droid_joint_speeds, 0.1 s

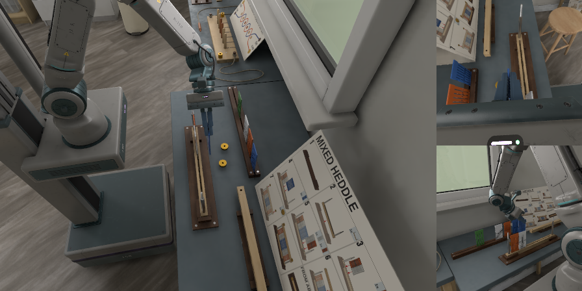R joints -7 24 -5 122 -56 54 -44, 468 -141 162, -3 -70 -72, -100 4 0, 3. Torso joints 430. Camera 409 -678 790, 10 60 -79, 98 -18 -1

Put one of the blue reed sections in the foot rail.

[0.02, -0.02, -0.13, 0.41, -0.34, -0.29, 0.37, 1.00, 0.000]
